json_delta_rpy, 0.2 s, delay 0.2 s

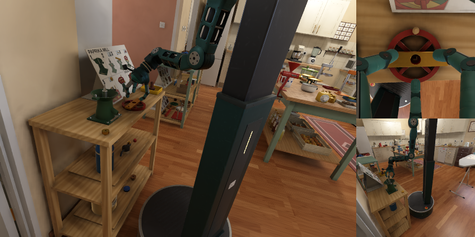R 441 109 72, 28 9 -96, 10 -99 -6, 64, tips 0 -41 152, 35 20 152, -35 20 152. Base. Camera -400 632 438, 62 -66 -43, -67 -73 15

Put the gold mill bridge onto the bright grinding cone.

{"arm": {"position": {"x": 3.9, "y": 1.4, "z": -9.0}, "rotation": {"roll": -1.8, "pitch": 6.3, "yaw": -0.5}, "grip": 0.43}}
